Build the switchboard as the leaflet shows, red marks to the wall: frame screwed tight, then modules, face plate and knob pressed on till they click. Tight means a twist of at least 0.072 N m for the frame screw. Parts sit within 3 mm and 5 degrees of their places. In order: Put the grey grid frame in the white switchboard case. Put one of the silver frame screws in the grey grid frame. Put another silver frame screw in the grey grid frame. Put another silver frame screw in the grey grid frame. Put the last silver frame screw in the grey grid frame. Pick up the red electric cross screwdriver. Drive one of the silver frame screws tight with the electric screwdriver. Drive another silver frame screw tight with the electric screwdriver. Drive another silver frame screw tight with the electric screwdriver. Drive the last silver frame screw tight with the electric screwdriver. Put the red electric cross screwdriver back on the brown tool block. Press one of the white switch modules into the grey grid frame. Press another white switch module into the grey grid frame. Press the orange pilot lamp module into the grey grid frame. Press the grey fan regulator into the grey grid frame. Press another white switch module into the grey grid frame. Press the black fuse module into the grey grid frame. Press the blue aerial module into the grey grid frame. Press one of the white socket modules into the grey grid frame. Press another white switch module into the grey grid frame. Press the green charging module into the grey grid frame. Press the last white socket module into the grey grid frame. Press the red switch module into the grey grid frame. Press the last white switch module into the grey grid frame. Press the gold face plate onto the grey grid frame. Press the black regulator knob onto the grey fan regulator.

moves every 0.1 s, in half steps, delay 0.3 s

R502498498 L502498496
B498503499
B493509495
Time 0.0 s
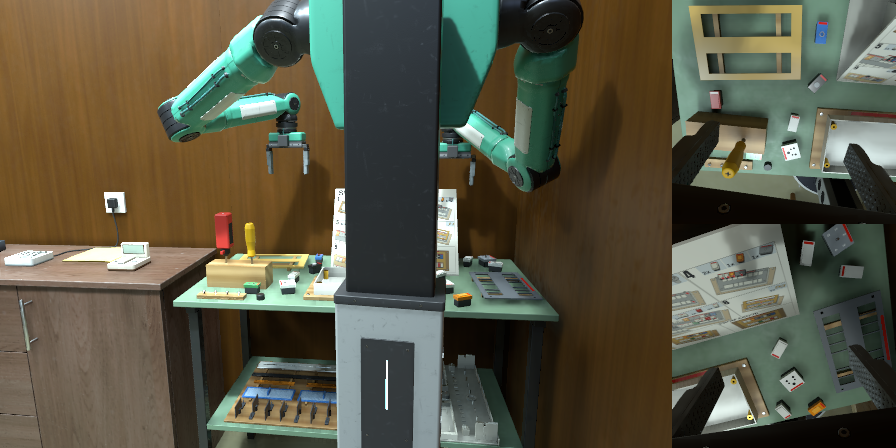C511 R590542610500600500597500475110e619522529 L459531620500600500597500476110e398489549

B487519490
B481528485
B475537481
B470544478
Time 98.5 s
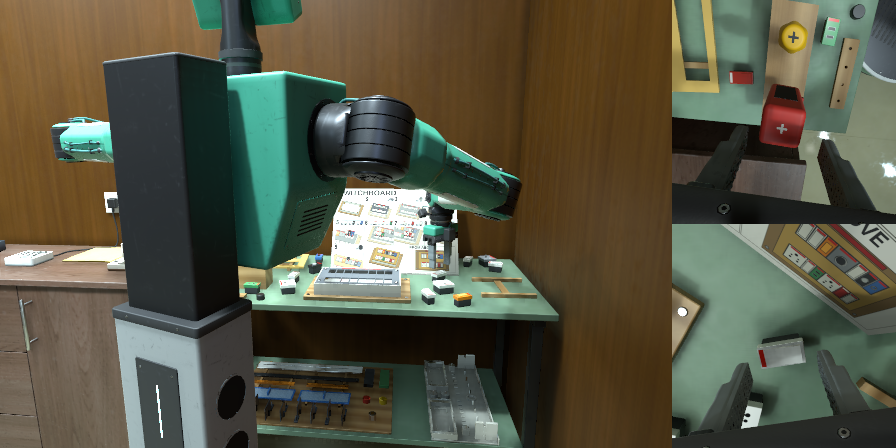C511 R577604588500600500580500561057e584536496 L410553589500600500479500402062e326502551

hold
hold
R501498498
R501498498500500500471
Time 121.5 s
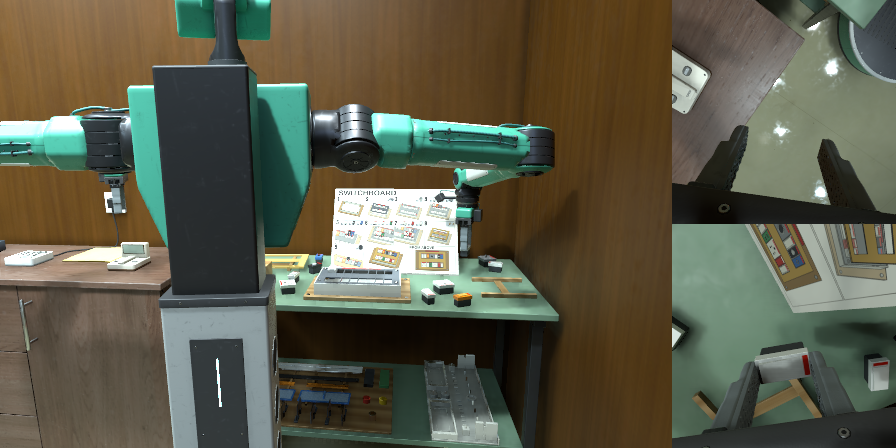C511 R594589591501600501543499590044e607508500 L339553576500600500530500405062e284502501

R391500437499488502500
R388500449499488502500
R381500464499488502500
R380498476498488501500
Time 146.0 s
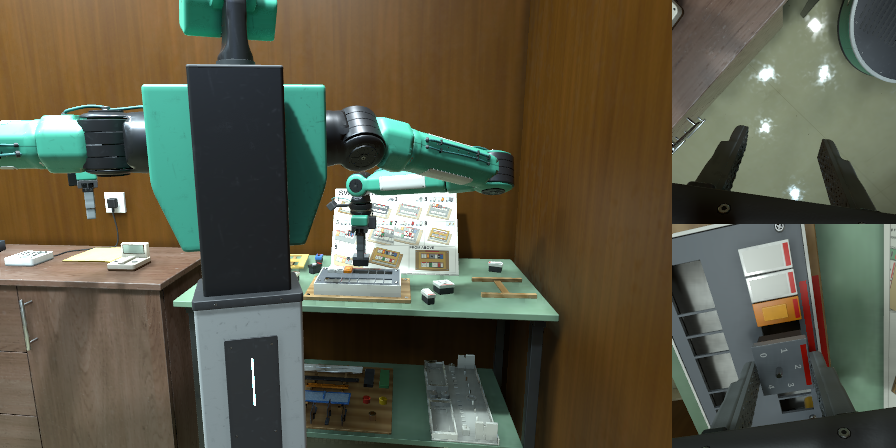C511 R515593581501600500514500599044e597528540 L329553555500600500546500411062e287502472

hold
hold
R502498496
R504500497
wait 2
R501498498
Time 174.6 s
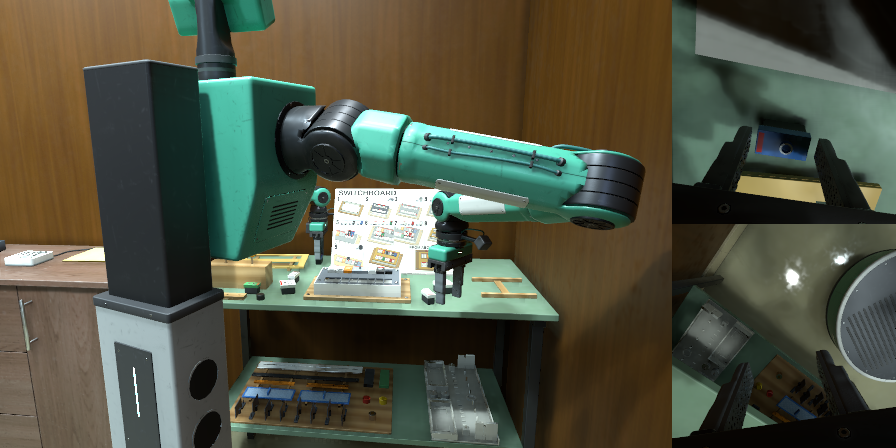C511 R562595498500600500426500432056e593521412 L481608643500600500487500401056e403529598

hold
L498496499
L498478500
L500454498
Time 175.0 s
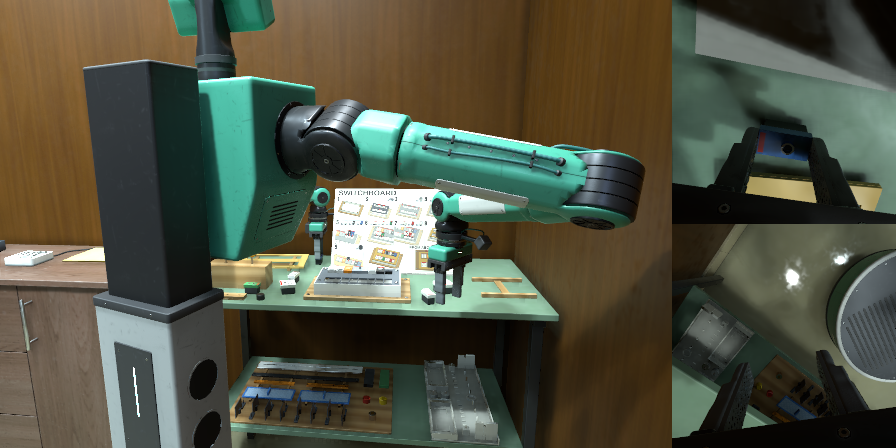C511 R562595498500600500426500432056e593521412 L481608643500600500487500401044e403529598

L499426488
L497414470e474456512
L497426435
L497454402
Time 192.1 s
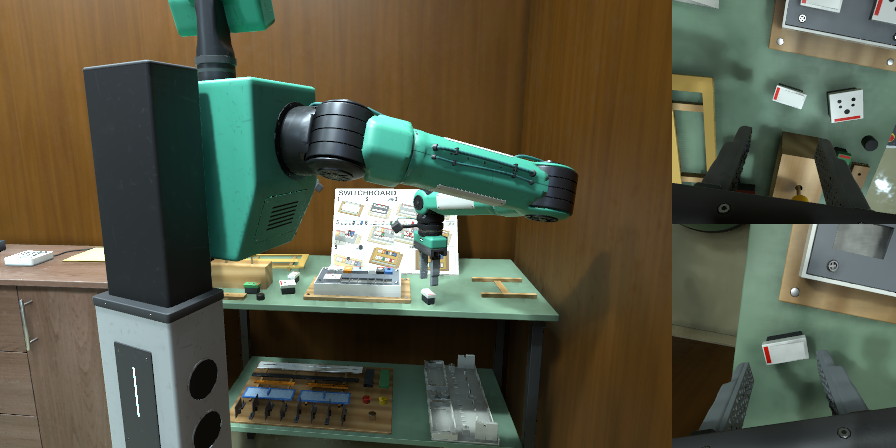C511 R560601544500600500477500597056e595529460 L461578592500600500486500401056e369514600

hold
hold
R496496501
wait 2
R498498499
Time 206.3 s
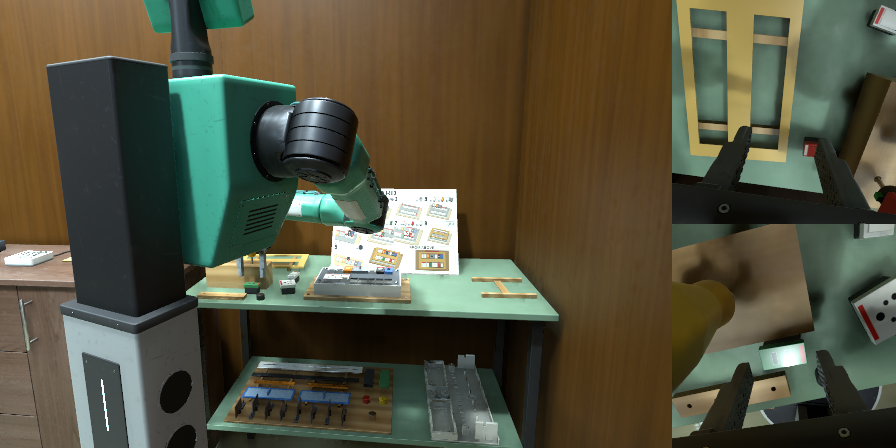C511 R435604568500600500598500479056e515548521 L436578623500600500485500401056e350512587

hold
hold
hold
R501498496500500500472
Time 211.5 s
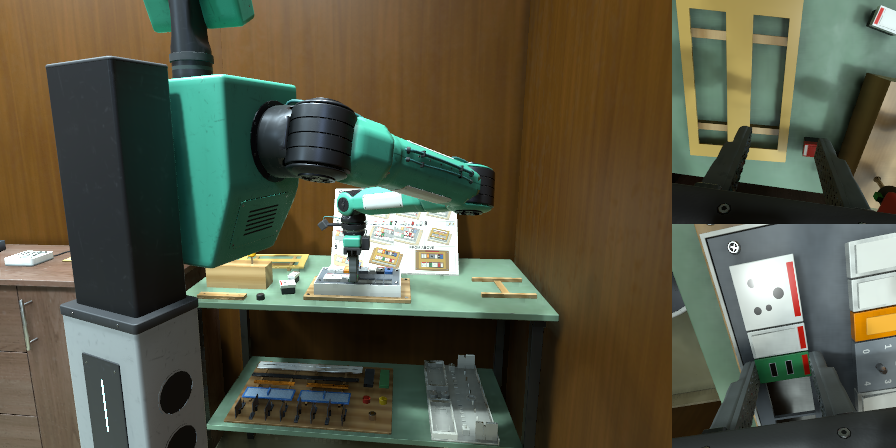C511 R510602561500600500515500599044e570531492 L436578623500600500485500401056e350512587

R500498498498500500512
hold
R500498498
hold
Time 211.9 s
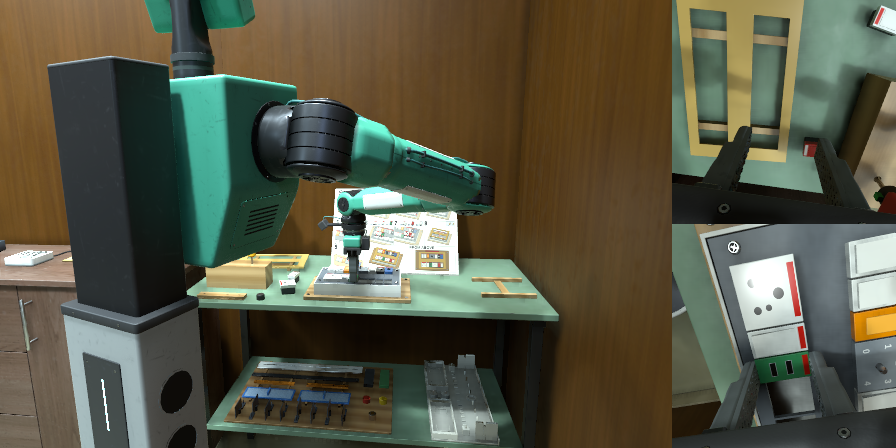C511 R510602561500600500515500599046e569531492 L436577623500600500485500401056e350512587

R501496498 L503498495500498500500
R501478498 L514502488500486500500
R509460496e510476498 L530506478500472500500
R536452485e525470477 L547512466500456500500
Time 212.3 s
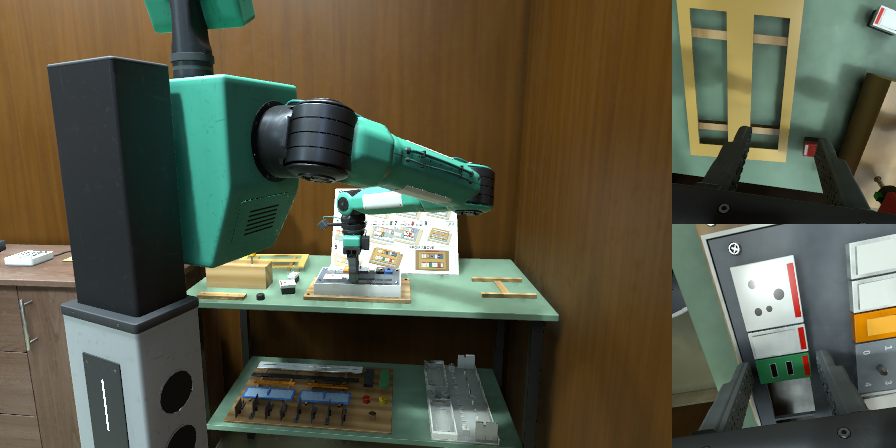C511 R510602561500600499515501599056e569531492 L436578623500600500486500401056e350512587

R568454473e540470453 L561516454502442500500
R590458466e548472435 L567518447502434501500
R602462461e548472427 L566518441500430502500
R608466460e545470423 L559520438500428500500
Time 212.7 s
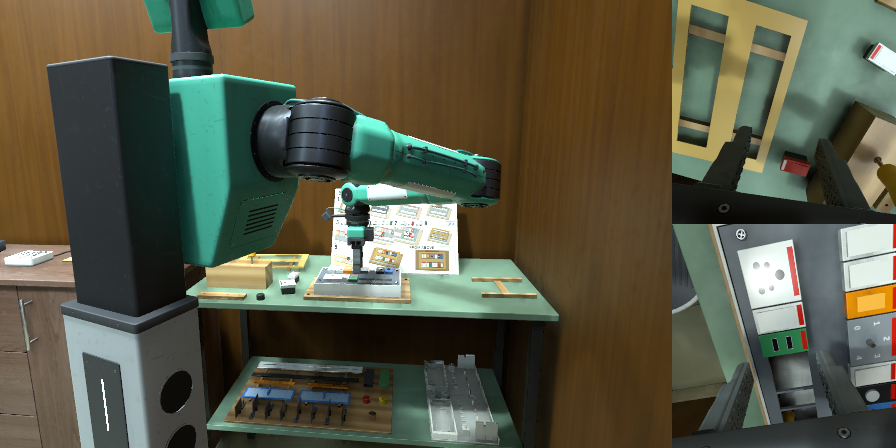C511 R517593558500600499515501599056e575525487 L444580617500600500516500401056e356514589

R608466460 L550520436500428498500
R606466460500500500500 L542520434500430498500
R604468461 L535520430500430500500
R598468464 L523520425500428500500e527520500
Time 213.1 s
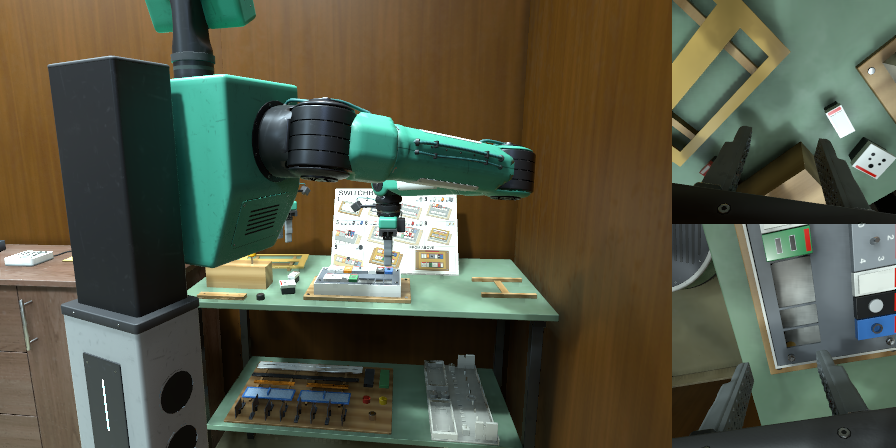C511 R539586550500600500515500599056e584519470 L457585605500600500562500422056e365518590

R585472467 L513520419500428500500
R564478476 L502520415500428500500
R543486483 L495522411500428500500
R520492491500500500500 L490526416500432500500
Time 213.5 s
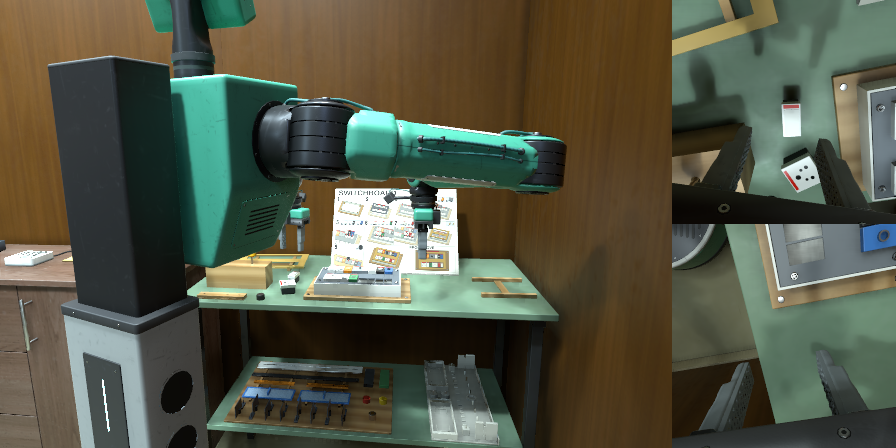C511 R559580543500600500515500599056e589515455 L462589589500600500593501463056e370522590

L492530424500440500500
L494534448500460500500
L495538472500480500500e505520495
L496526491
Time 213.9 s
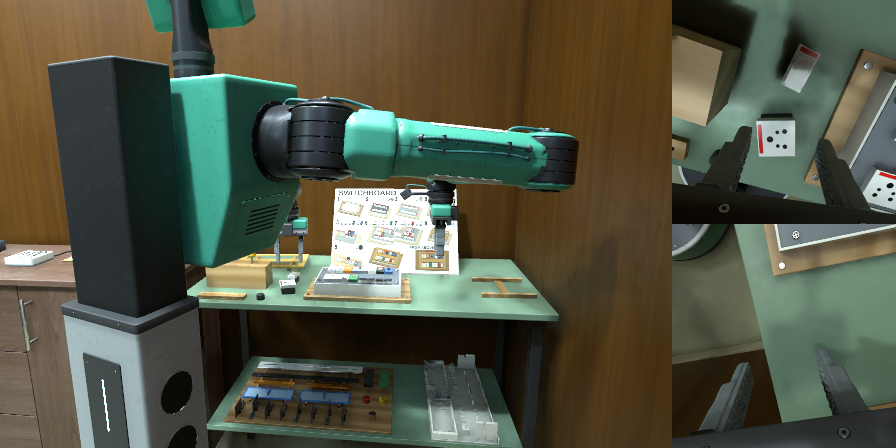C511 R565578540499600500515500599056e590514451 L461595572499600500599501510056e371530589

L498508499500498498500
hold
hold
hold
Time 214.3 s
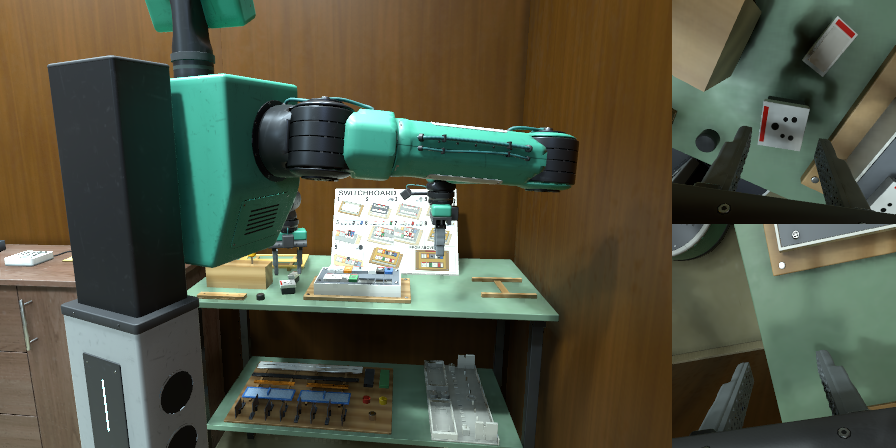C511 R565578540500600500515500599056e590514451 L461600569500600500598500519056e371533588

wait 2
L496498501
R496496501
hold
R498498499
hold
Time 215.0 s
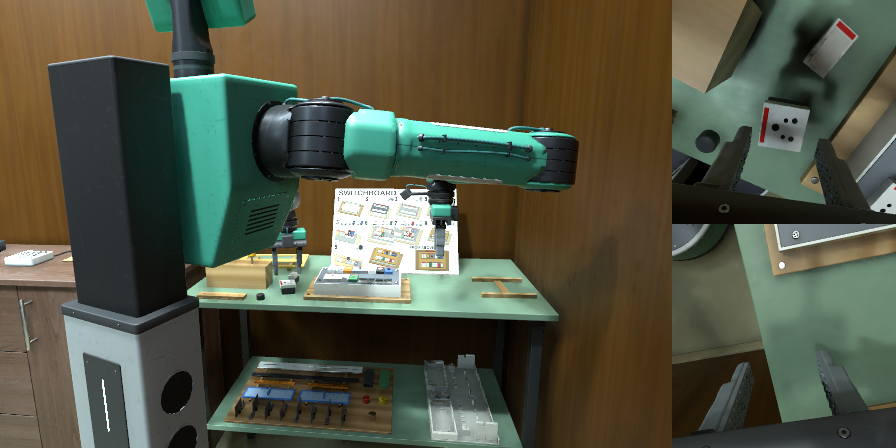C511 R565578540500600500515500599056e590514451 L461600569500600500598500519056e370533588

L498510499
L497526497
L497536497
L499534496
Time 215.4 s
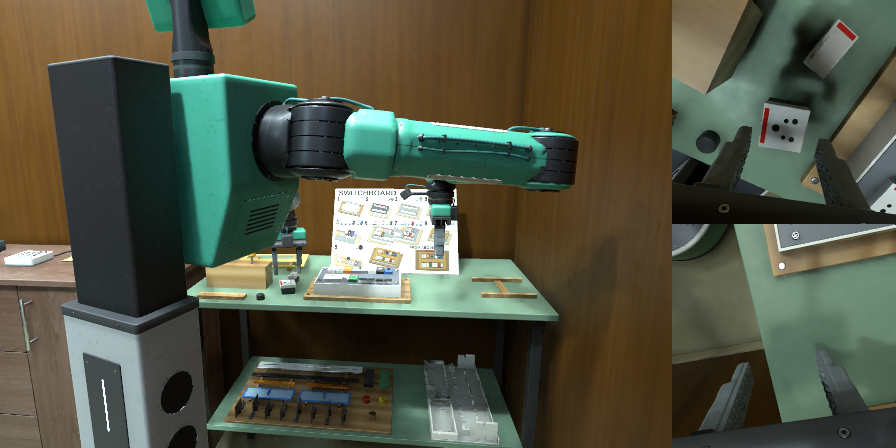C511 R565578540500600500515500599056e590514451 L461601569500600500598500519056e370533588

L500524498
hold
L498502499
hold
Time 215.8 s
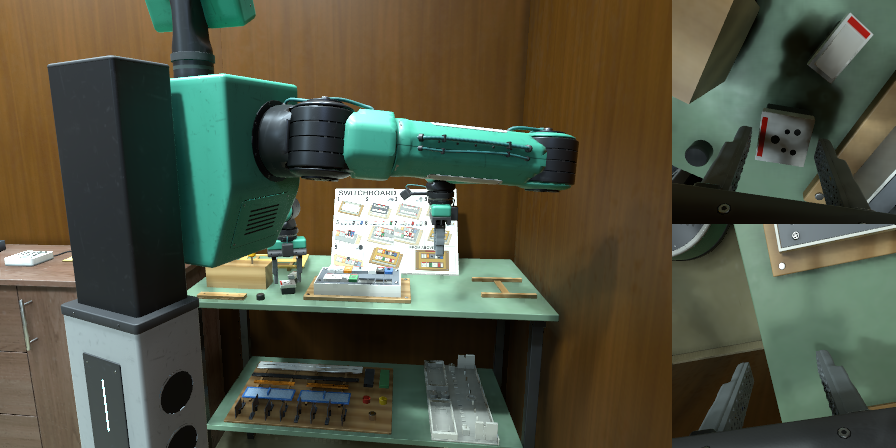C511 R565578540500600500515500599056e590514451 L461608569500600500598500519056e371537586

hold
L498498499500500500472
hold
hold
hold
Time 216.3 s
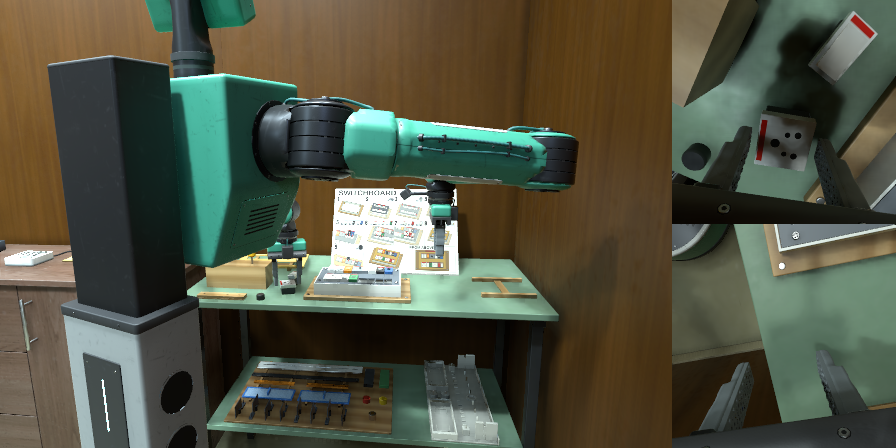C511 R565578540500600500515500599056e590514451 L461608569500600500598500519044e371537586

L500486500
L500466500
L506438499500506500500
L519414495500520500500e523454517
L539416491500538500500
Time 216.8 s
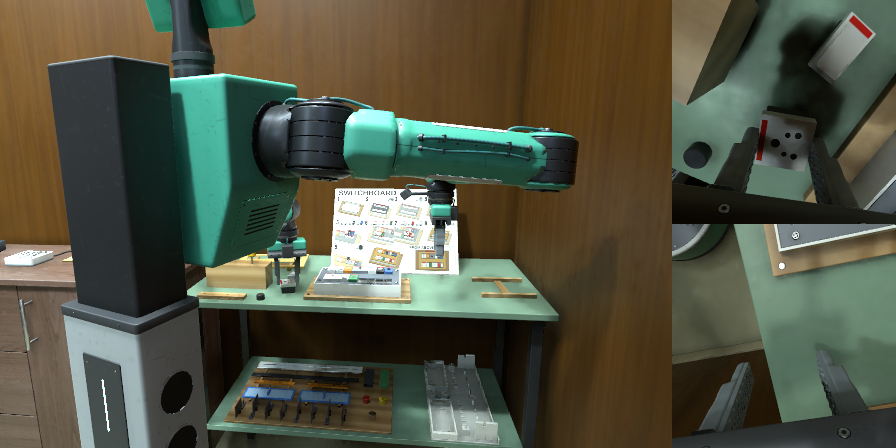C511 R565578541500600500515500599056e590514451 L461605569500600500598500519044e371536587

L559444488500554500500
L569472487500566500500
L573488487500570500500
L571496487500568500500
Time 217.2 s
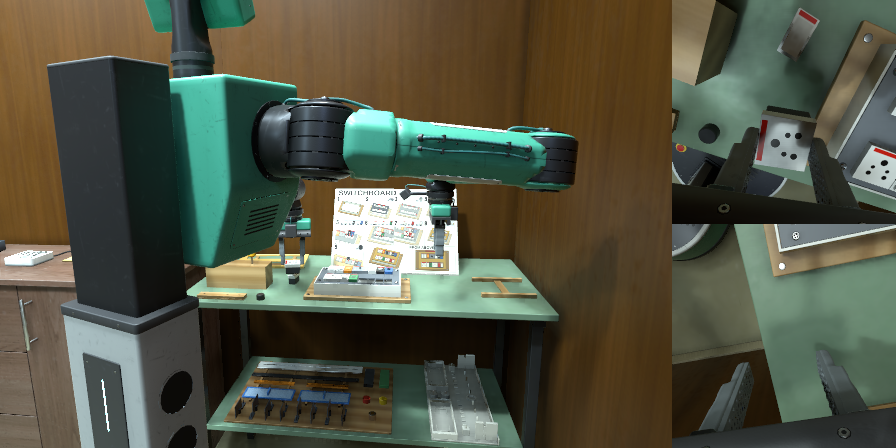C511 R565578540500600500515500599056e590514451 L468590567500600500600500495044e378528590

L571498487500570498500
L571498487500570498500e574488492
L570500485501570498500e576486490
Re499494506 L571498487502570500500
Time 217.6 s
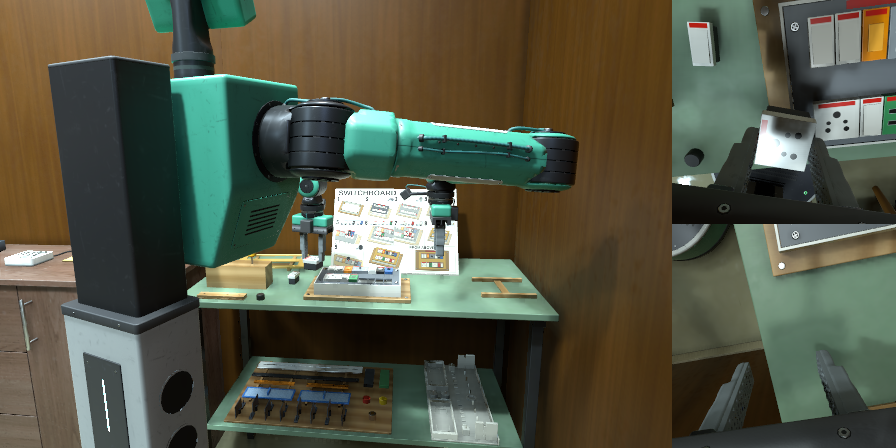C511 R565578540500600500515500599056e590514451 L486589564500600500581500441044e394526589

L571498487500570500500
L571496487500570498500
L571498487500570498500
L567498488501566498500
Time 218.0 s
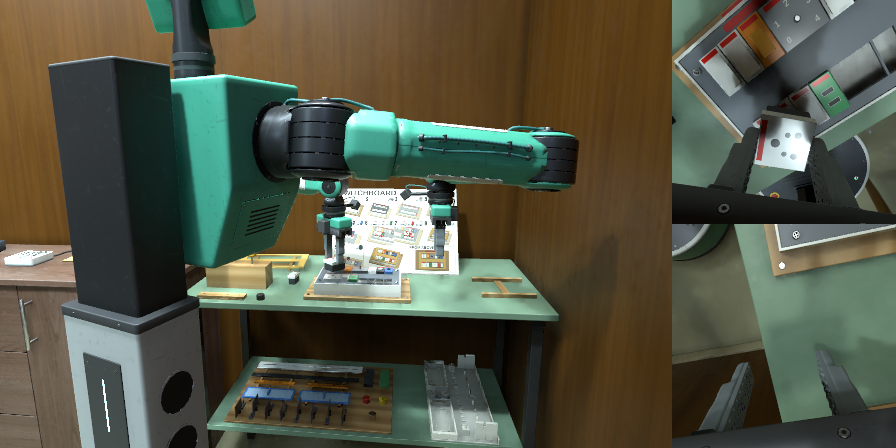C511 R565578540500600500515500599056e590513451 L499589562499600500548500412044e410523586

L565498488502564500500
L549506490500550500500
L529520493500532498500
L512524497500514498500e516508490
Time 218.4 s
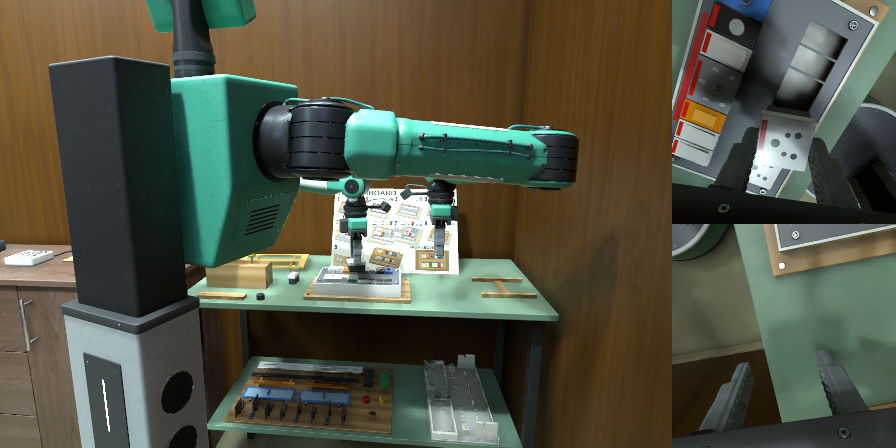C511 R565578540500600500515500599056e590513451 L514589559500600500501500400044e424523581

hold
L498500499
hold
hold
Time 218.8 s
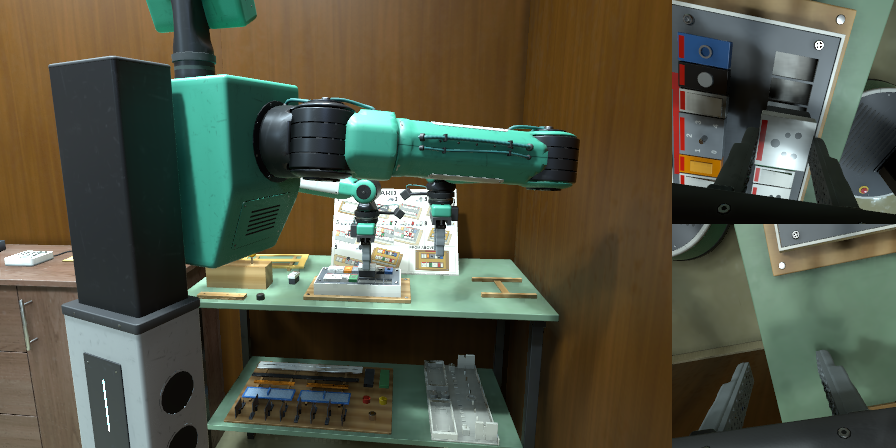C511 R565578541500600500515500599056e590513451 L518593559500600500486500401044e428524579

hold
L496504501500502500500
L494510501
L494518499
L496522499
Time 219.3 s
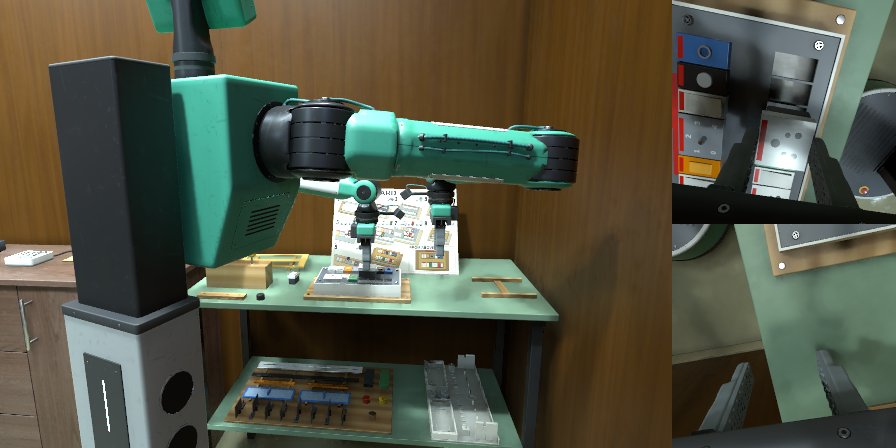C511 R565578540500600500515500599056e590513451 L518593558500600500486500401044e428524579

L498524499
L500524498
L498528499
L498528499
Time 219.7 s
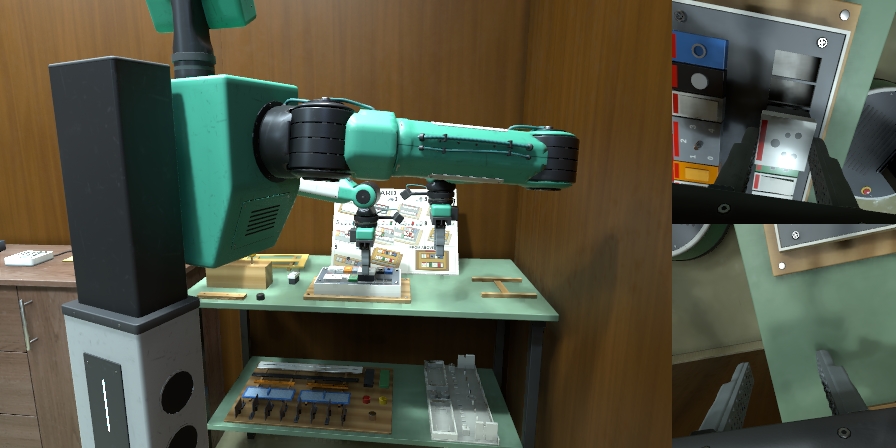C511 R565578540500600500515500599056e590513451 L518598559500600500486500401044e428526578

L498522499
L498520499
L498512499
L498502499500500500500
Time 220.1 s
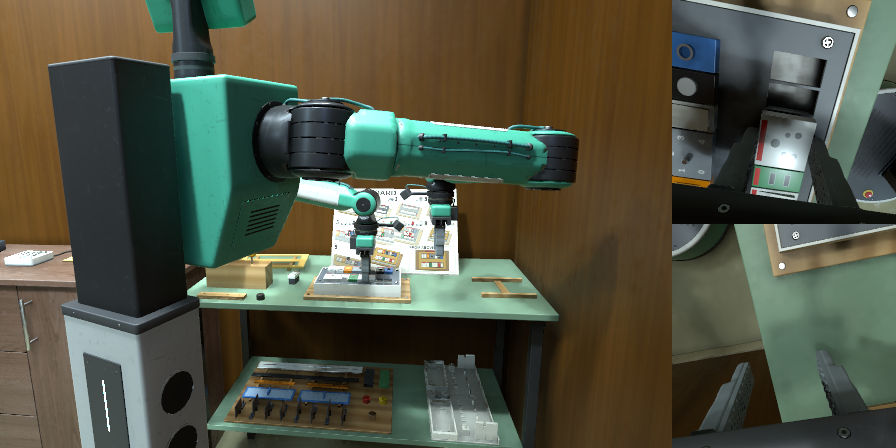C511 R565578540500600500515500599056e590513451 L518602559500600500486500401044e428529577

L498500499
hold
hold
hold
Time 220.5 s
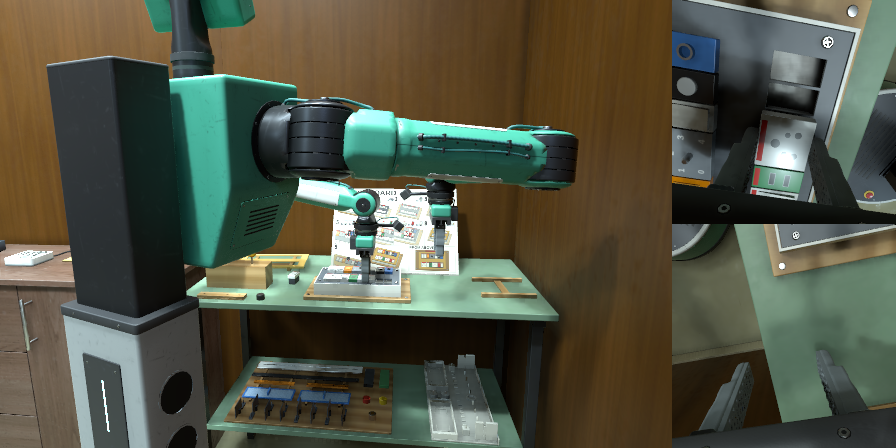C511 R565578541499600500515500599056e590513451 L518602559500600500486500401044e428529577

L498500499500500500512
hold
hold
hold
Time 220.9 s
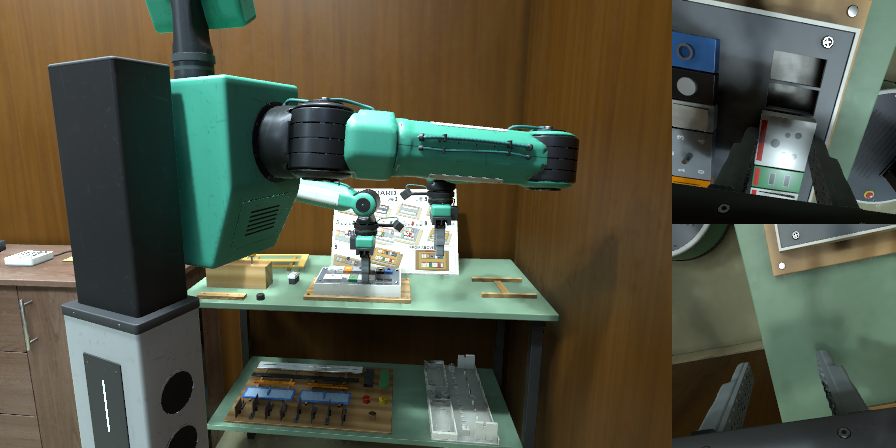C511 R565578540500600500515500599056e590513451 L518602559500600500486500401044e428529577

L498494499
L498482500
L498470500
L498464499
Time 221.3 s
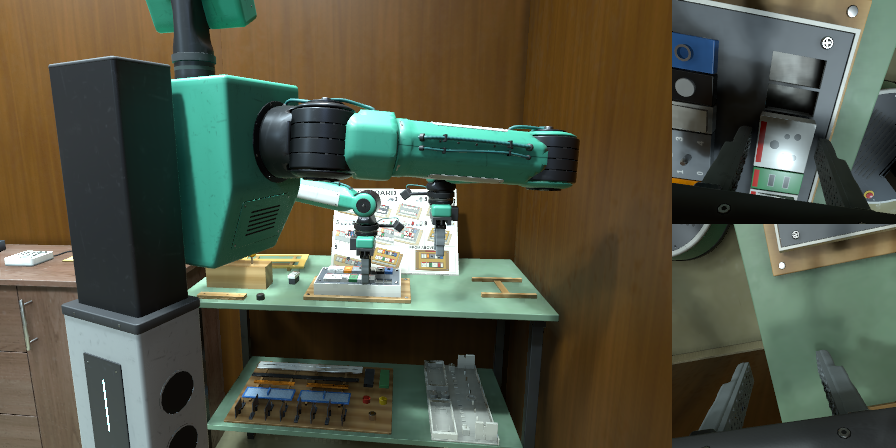C511 R565578540500600500515500599056e590513451 L518602558500600500486500401056e428529577

L497468497e501480504
L498478499
L498490500
hold
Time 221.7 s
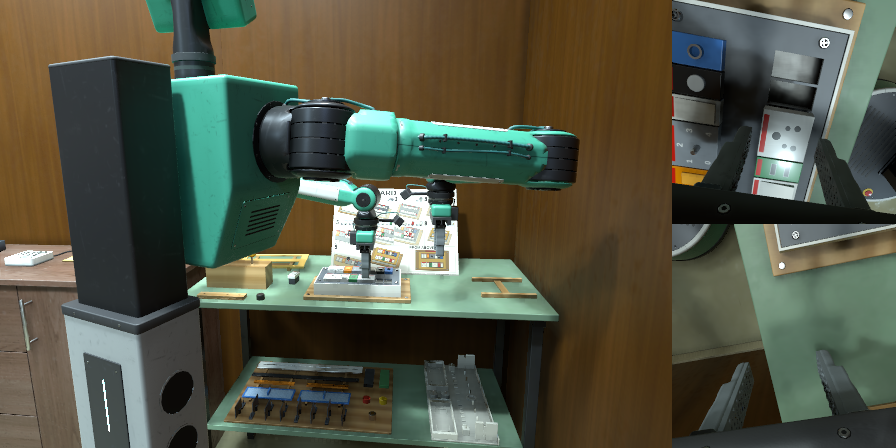C511 R565578540500600500515500599056e590513451 L518596558500600500486500401056e428525578

hold
hold
B499501499
B499502498
hold
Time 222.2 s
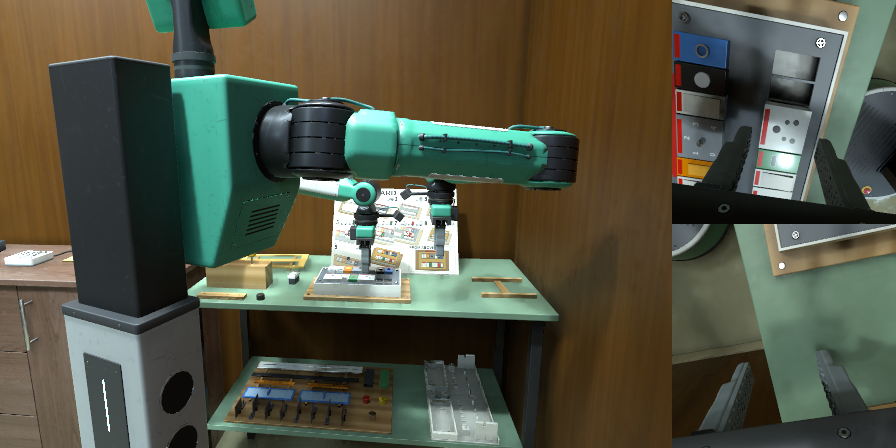C511 R565578540500600500515500599056e590513451 L518595559500600500486500401056e428524579

hold
R498498500
hold
hold
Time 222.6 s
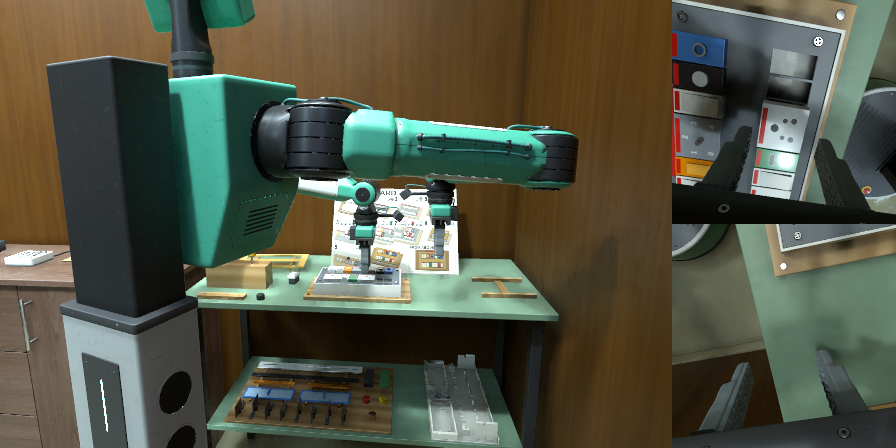C511 R565578540500600500515500599056e590513451 L518595558500600500485500401056e428524579

hold
hold
B499499500
hold
hold
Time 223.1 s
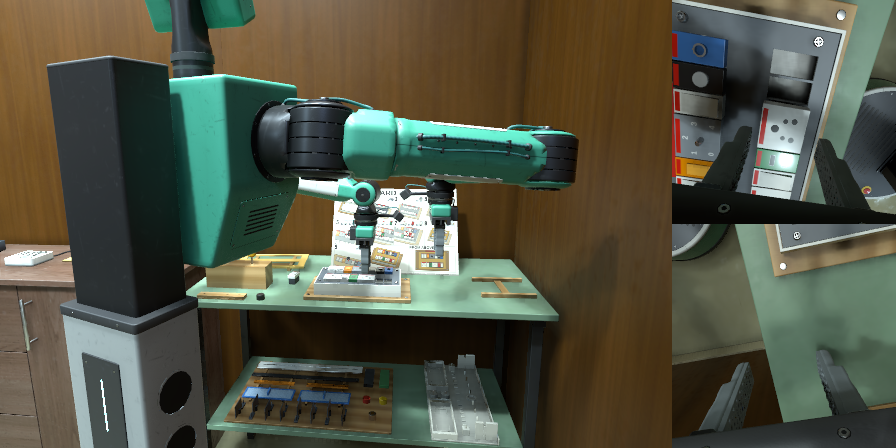C511 R565578540500600500515500599056e590513451 L518595558500600500485500401056e428524579

hold
hold
hold
B500500499
